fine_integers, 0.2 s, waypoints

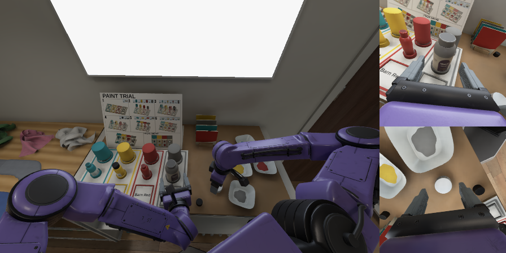R 314 -281 62, 0 0 -100, -50 87 0, 77. L 400 -113 93, 90 -24 -37, -26 -97 0, 86. Base. Camera 122 -39 685, 63 -33 -70, -47 -88 0
31437,-28088,6235,8106,-30308,14,7711,40049,-11268,9284,24695,-3281,16684,8569,0,0,0

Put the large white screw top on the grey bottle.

31316,-27923,4420,8104,-30312,15,7711,40094,-11275,9312,24705,-3256,16711,8569,-3,1,8
